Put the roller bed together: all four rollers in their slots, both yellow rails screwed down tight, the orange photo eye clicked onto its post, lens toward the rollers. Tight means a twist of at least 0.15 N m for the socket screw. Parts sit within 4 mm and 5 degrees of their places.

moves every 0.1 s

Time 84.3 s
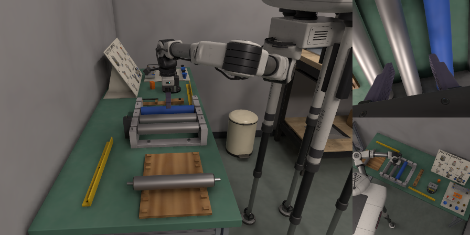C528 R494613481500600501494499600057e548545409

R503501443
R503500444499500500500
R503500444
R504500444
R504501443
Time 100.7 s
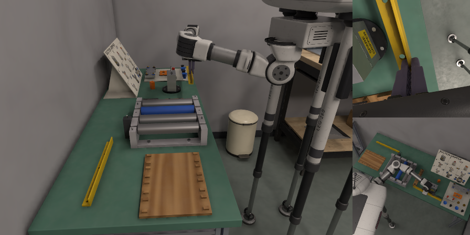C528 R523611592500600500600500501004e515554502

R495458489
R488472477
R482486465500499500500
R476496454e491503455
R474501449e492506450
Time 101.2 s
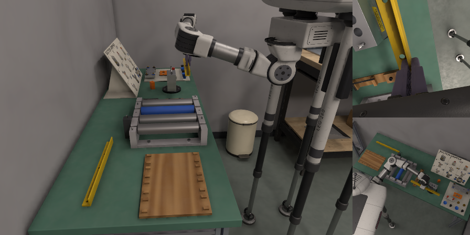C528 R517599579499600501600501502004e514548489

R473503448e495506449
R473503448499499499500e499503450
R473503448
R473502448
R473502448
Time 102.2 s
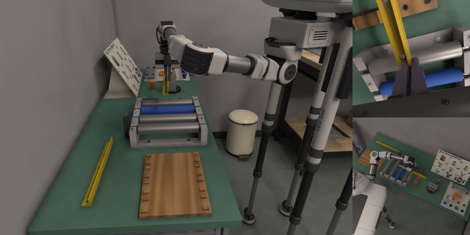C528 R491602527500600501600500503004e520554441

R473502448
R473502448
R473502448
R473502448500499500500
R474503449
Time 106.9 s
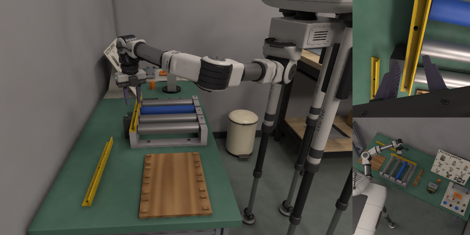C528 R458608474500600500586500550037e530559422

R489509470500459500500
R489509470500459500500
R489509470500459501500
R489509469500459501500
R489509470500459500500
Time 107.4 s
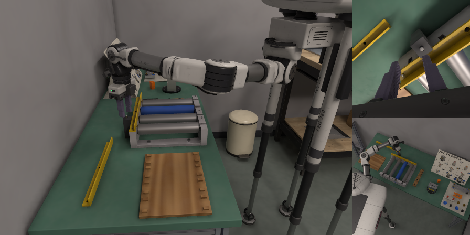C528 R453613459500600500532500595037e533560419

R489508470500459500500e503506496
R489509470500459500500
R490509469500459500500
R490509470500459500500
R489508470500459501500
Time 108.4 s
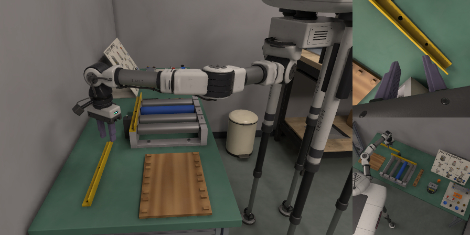C528 R442621429500600500411500545037e532564419

R490508472500462500500
R491507477499468500500
R494505484499477500500
R496502491499487501500
R499501495500494501500
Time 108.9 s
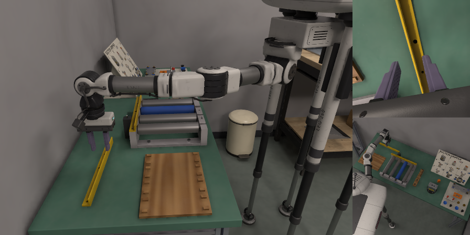C528 R439624419500600500400500498037e529566423

R500500498500499500500
R500500500
hold
R500501500500500500486
R500506500
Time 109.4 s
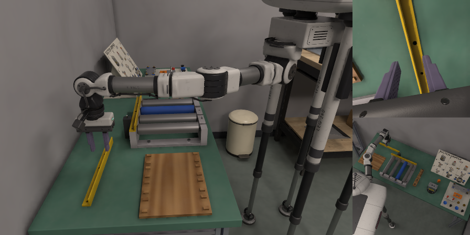C528 R439625418500600500400500497037e528566423

R500514500
R500524501
R501530500500501500500
R501529500
R500522500
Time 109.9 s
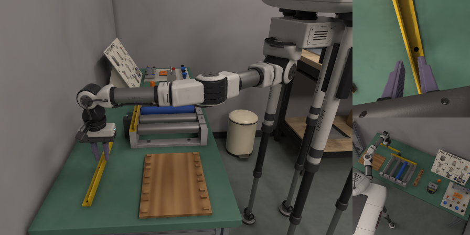C528 R439636418501600500400501497023e529572422

R500514500
R500509500
hold
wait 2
R500500500500500500478
hold
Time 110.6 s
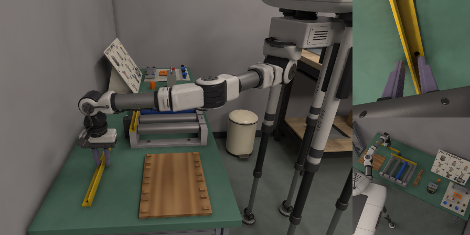C528 R439640418500600500400500497023e529574423

hold
hold
hold
hold
R500499500
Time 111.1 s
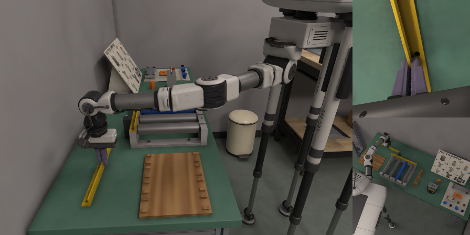C528 R439640418501600500400501497004e528574423

R500493500
R500485500
R500469500
R500457500
R500447500
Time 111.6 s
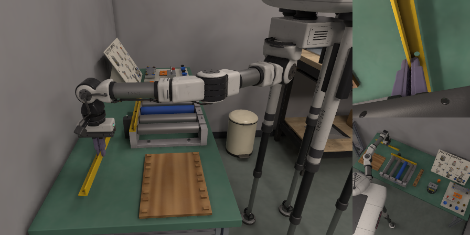C528 R439627418500600500400500497004e529569422

R502447501500501500500
R507455506500507500500
R514466512500515500500
R524481520499526500500
R532492527499535500500
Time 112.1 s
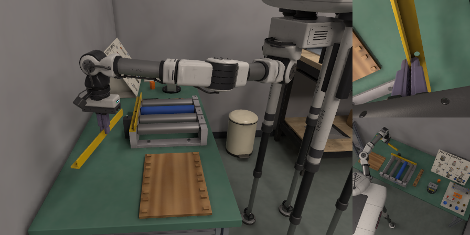C528 R446610424500600499403500523004e534558418

R537499531500540499500
R537500531501541499500e524502477
R537500531501541499500e522504480
R537500532500541499500
R537500532500541499500
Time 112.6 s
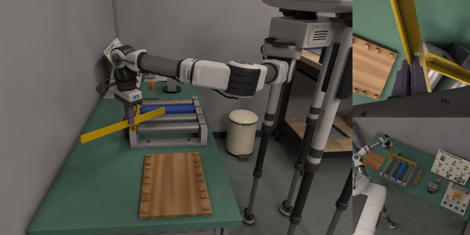C528 R464610440500600499441500581004e546558407

R537500532500541499500
R537500532501541499500
R537500532501541499500
R537501532500541499500
R537500532500541500500
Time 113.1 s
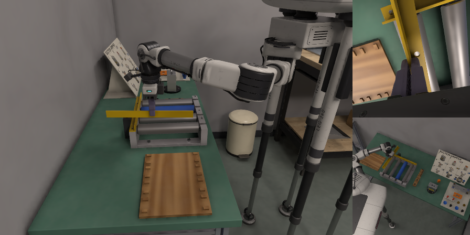C528 R482610456500600499508501600004e553558402

R537500532500541500500
R536500532501540499500e503507497
R536500532500541499500e500510498
R537500532500541499500e498507500
R537500532500541499500e496506501
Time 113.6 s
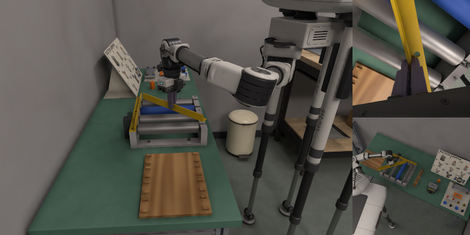C528 R500610471500600499572501570004e555561400

R537500532500540499500
R536500532500540499500
R536501530500539499500
R531506525501533499500
R524512519501524500500
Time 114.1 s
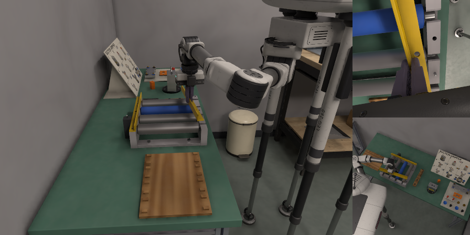C528 R517611486500600500599500513004e550564403

R514515510500513500500
R506513504
R502509501
R501506500
hold
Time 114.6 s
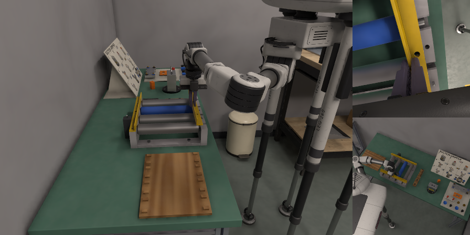C528 R520617488500600500600500506004e549567403

hold
hold
R503499500
R507500501
R511501501
R513502501501501500500
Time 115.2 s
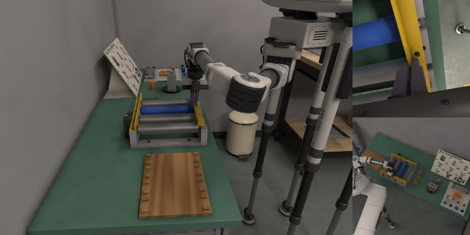C528 R522617488500600500600500506004e550567403

R509505500
R504507500
R501508500
R500508501
R500505500
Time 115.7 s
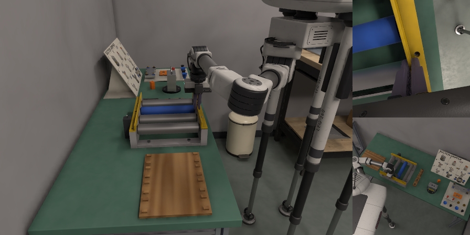C528 R525620488500600500600500505004e551569402

hold
hold
R500501500500500500533
hold
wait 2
R500501500
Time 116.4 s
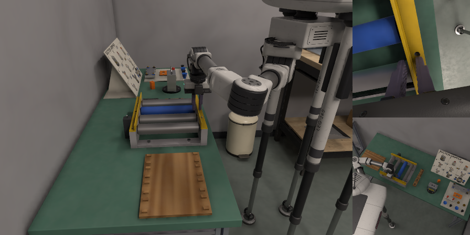C528 R525621488500600500600500505023e551569402

hold
hold
hold
R500495500
R500486500
R499477505
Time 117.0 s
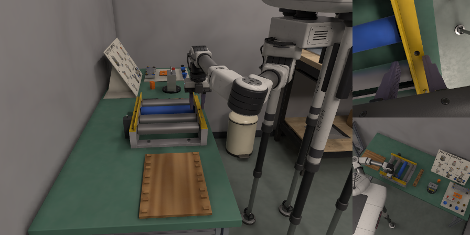C528 R525619488500600500600500505037e551568402

R497472514
R492477527e471485525
R488489542e459490536
R485499553
R485503557
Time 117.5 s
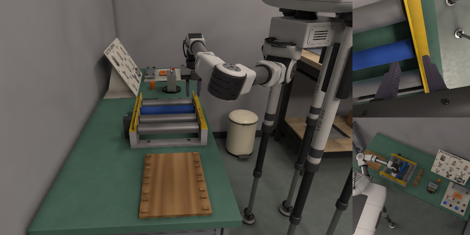C528 R520610503500600500600500505037e536561415

R485502557
R485502557
R484502558
R484503557
R484503557
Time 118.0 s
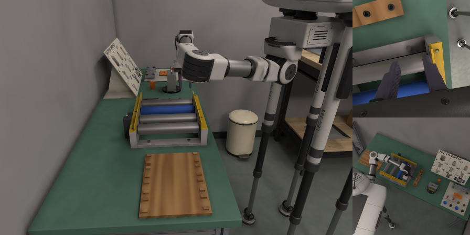C528 R512611532501600500600499505037e518558443

R484503557e482502554
R487507548e487506545
R491516531
R495518514
R498511504
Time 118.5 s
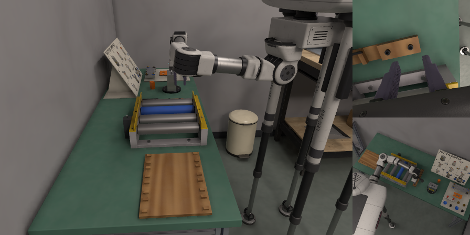C528 R507617552500600499600500505037e512561462

hold
R500500500
hold
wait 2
R500504500500500500488
R500510500
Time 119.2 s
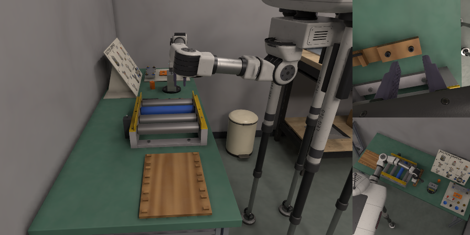C528 R507618552500600500600500505037e512561462

R499521500
R499530500
R499535500
R500535500
R500527500
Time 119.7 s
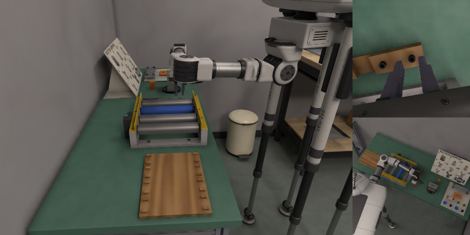C528 R506632552500600500600500505025e511568462

R500517500
R500507500
R500503500
hold
hold
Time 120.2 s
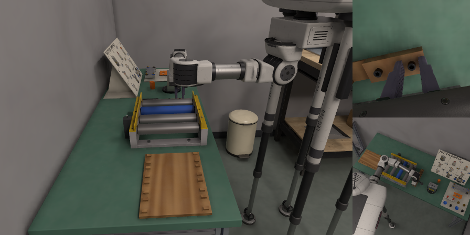C528 R506637552500600500600500505025e511570462

hold
R500500500500500500476
hold
hold
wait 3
R500497500
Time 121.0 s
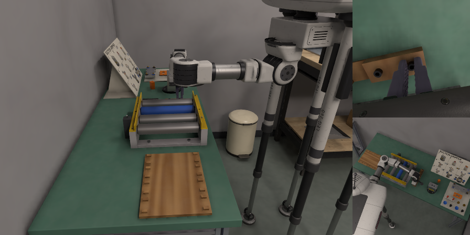C528 R506637552500600500600500505012e511570462

R500492500
R500481500
R500468500
R500455500500501500500
R501448499
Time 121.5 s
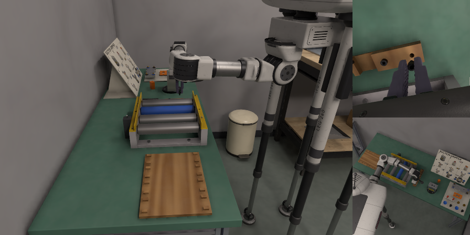C528 R506625552500600500600500505012e512564462

R504452490500507500500e504481491
R508465476500517500500
R513480461499528500500
R517491450499537500500
R519497444499541499500
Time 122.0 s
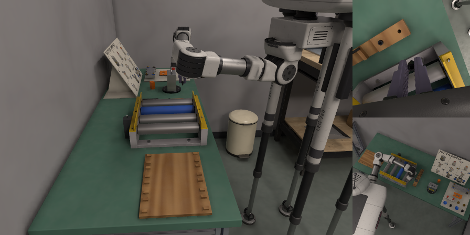C528 R511609538499600500595501470012e516559449

R520500442499542499500
R520500442499542499500
R520499442499543500500e533504444
R520499442499543500500e539501444
R520499442499543500500e545498447
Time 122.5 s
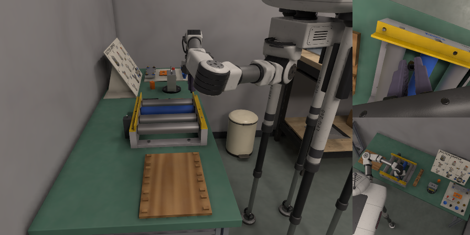C528 R521608510499600501551501414012e531562421

R518503447499539499500e547499451
R515509456499533499500e542504461
R511513470499522499500e528512476
R505515486499511499500
R501513496
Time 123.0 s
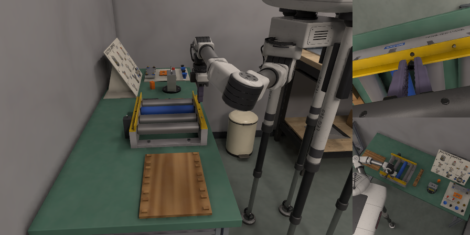C528 R528612491501600500505500400012e548566404

R500509500500500500500
R500505500
hold
hold
hold
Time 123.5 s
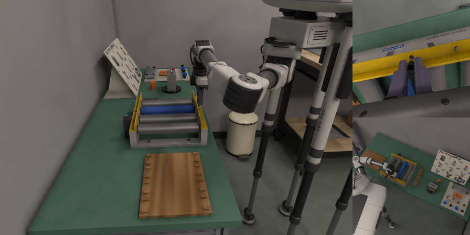C528 R528615491501600500505500400012e548568404

R500505500
R500510501
R501511501
R501509500
R500508499
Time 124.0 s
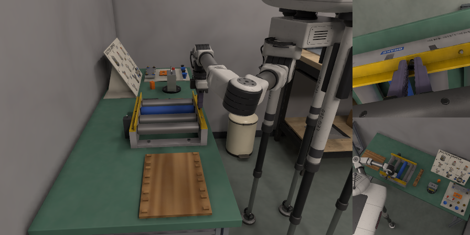C528 R528619491500600500505500400012e548569404

R500507500
R500504500
hold
hold
R500502500500500500515
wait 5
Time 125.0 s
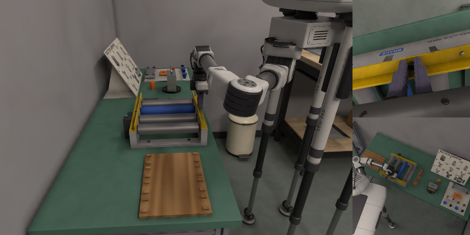C528 R528620491500600500505500400015e548570404

hold
hold
R500494501
R500485501
R497476505500497500500
